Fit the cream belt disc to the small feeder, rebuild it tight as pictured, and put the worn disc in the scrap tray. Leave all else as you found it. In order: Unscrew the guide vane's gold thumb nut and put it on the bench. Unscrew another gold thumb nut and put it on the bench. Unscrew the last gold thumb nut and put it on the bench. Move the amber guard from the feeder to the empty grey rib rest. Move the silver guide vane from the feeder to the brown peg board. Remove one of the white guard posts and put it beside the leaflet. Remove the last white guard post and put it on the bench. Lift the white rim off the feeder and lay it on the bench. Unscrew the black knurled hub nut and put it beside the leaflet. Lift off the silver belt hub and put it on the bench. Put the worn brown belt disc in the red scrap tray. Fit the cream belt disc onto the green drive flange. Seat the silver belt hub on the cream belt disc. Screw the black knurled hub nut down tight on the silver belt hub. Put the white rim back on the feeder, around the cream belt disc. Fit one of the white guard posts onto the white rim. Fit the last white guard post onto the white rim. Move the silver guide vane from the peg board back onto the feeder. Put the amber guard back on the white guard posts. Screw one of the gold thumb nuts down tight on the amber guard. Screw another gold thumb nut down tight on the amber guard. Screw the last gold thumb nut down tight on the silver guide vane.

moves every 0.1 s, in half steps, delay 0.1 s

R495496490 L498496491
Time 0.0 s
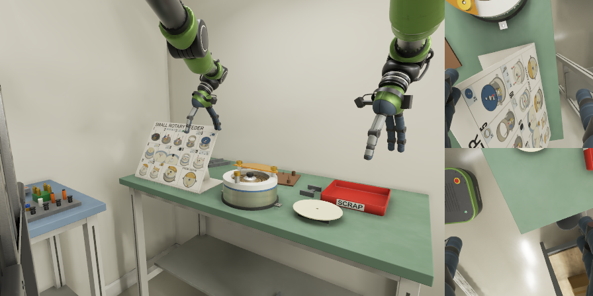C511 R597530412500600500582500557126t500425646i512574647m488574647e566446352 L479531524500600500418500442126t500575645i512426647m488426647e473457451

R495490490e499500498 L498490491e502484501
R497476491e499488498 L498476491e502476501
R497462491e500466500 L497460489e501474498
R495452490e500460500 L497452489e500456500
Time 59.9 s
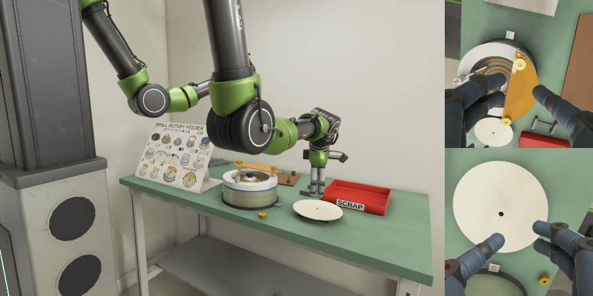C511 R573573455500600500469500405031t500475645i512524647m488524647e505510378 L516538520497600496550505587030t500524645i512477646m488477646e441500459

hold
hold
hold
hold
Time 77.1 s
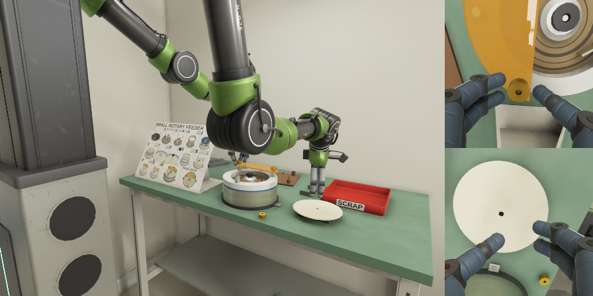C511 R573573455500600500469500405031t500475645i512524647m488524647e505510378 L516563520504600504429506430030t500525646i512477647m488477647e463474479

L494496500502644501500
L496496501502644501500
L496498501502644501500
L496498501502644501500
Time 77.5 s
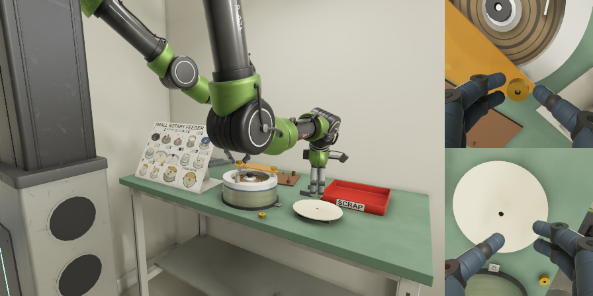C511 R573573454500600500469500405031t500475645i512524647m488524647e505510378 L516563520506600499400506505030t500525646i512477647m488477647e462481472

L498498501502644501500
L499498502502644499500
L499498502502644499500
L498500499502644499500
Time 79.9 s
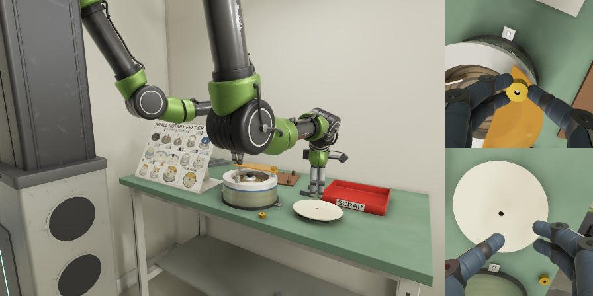C511 R573573455500600500469500405031t500475645i512524647m488524647e505510378 L516563520499600495530505595015t500517645i512485646m488485647e439501457

L494496498500362500500
L495496496501358502500i500507498
L495496496501358502500m500508497
L495496496501358502500
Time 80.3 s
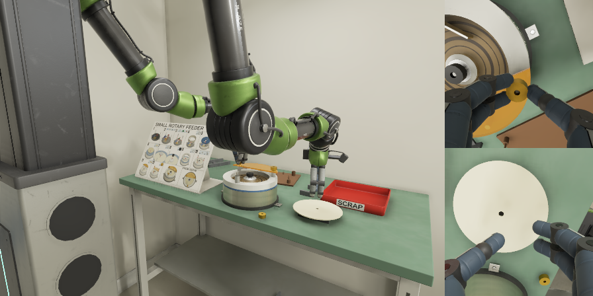C511 R573573455500600500469500405031t500475645i512524647m488524647e505510378 L516563520503600495454506588014t500516645i512486647m488485646e448496460

L497496497499358502500
L497496497499356502500
L497496497499356502500
L497496497499356502500
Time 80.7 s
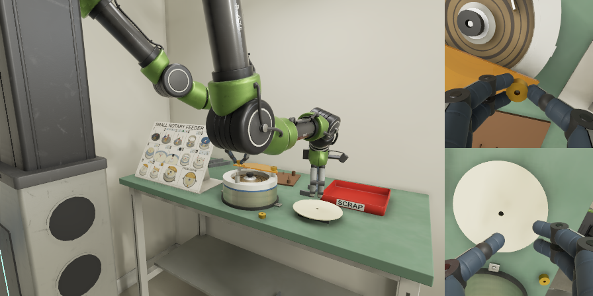C511 R573573455500600500469500405031t500475645i512524647m488524647e505510378 L515563520506600499404506526014t500516645i512486647m488485646e458486468

L497496497498358499500
L497496497498358499500
L497496497498356499500
L497496497498356499500
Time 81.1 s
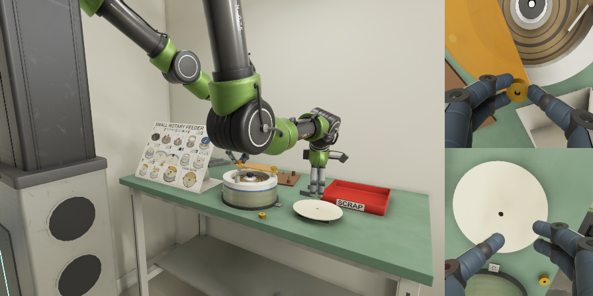C511 R573573454500600500469500405031t500475645i512524647m488524647e505510378 L516563519504600504415506447014t500517645i512486646m488485646e464475477

L499496498499356498500
L499496498499356498500
L499496498499356498500
L499496498497356497500
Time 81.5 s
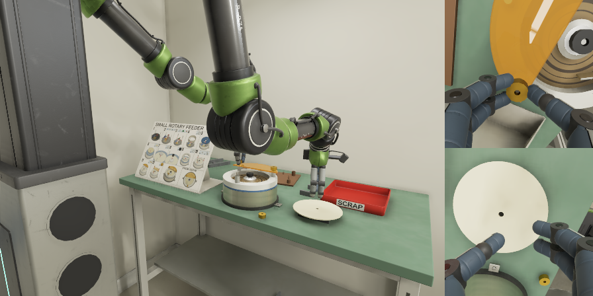C511 R573573454500600500469500405031t500475645i512524647m488524647e505510378 L516563519500600507481506402014t500517645i512486646m488485646e458479479

L498496499499356496500
L500496500499356496500
L498496499499356496500
L498496499499356496500
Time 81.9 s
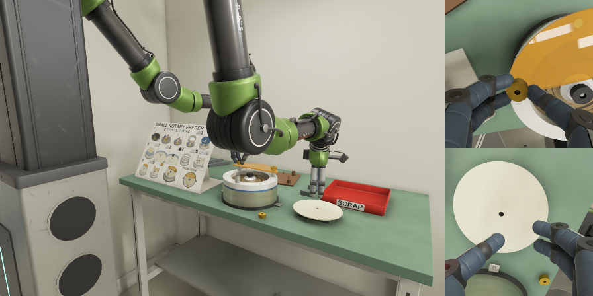C511 R573573455500600500469500405031t500475645i512524647m488524647e505510378 L516563519495600505559507420014t500516645i512486647m488485646e447491473

L498496501501356496500
L498496501501356496500
L498496501503356497500
L498496499503382497500
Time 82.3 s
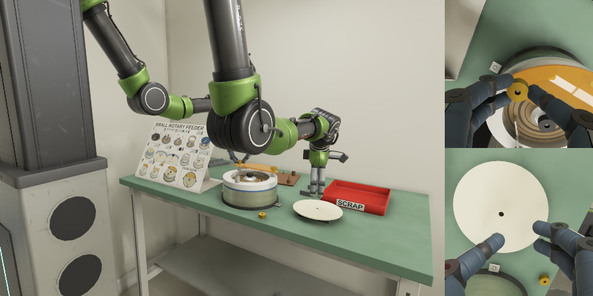C511 R573573455500600500469500405031t500475645i512524647m488524647e505510378 L516563520493600500599507490014t500517645i512486646m488486646e439499464

L498496499503426497500
L498496499501466496500
hold
hold
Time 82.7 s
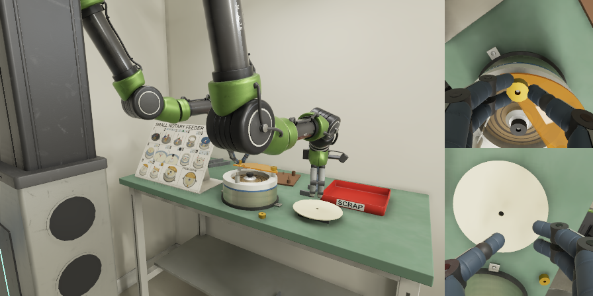C511 R573573455500600500469500405031t500475645i512524647m488524647e505510378 L516563520495600497595506532014t500517645i512486646m488486646e436502459

hold
L499496498502502499500t500492497i500505498m500505498
L499496498502508499500t500497499i500502499m500502499
L499496498502526499500t500501500i500499500m500499500
L499496498500552500500t500502500i500498500m500498500
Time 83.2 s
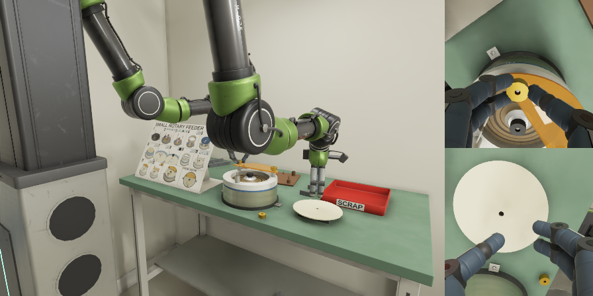C511 R573573455500600500469500405031t500475645i512524647m488524647e505510378 L516563520495600498595505532015t500517645i512486647m488485646e436502459

L497496497500586500500t500503500i500497500m500497500
L499498498500616500500t500504500i500496500m500495500
L499500498500634500500t500506500i500493500m500494500
L499498498499640498500t500505500
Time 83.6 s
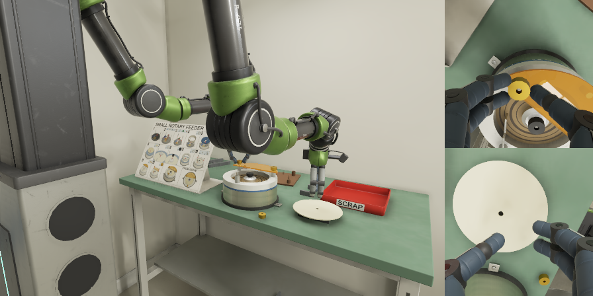C511 R573573454500600500469500405031t500475645i512524647m488524647e505510378 L516563519494600501599506491022t500521645i512482647m488482646e438500463

L499496498499642498500t500502500m500497500
L497496497496644499500
L497496497498644499500t500499500
L497496497498644501500
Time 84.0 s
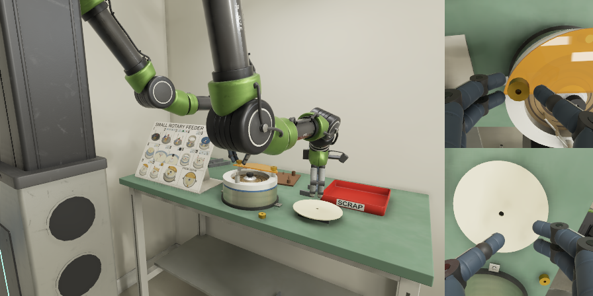C511 R573573455500600500469500405031t500475645i512524647m488524647e505510378 L516563519496600505561506421031t500525645i512477647m488478646e445493471

L497496497498642501500
L497496497498642501500
L495496496498642501500
L493496496500644500500
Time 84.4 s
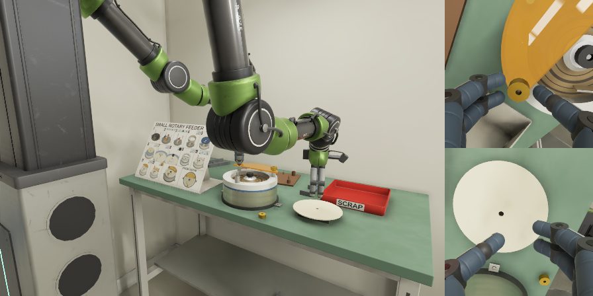C511 R573573455500600500469500405031t500475645i512524647m488524647e505510378 L516563520501600506483506402031t500525645i512477647m488477646e456481479

L493494496500644500500
L492496498500644500500
L494496498501644502500
L496498501502644501500
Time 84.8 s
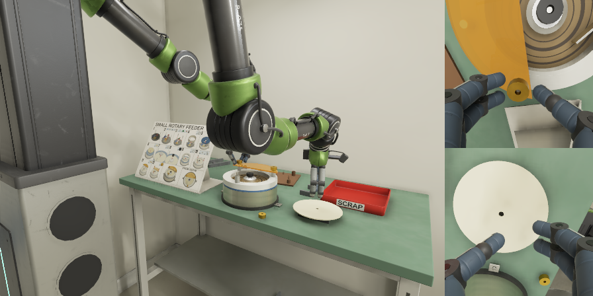C511 R573573455500600500469500405031t500475645i512524647m488524647e505510378 L516563519505600502416506446031t500525645i512477647m488477646e463475478

L496498501502644501500
L496498501502644501500
L496498501504644501500
L498498501504644499500
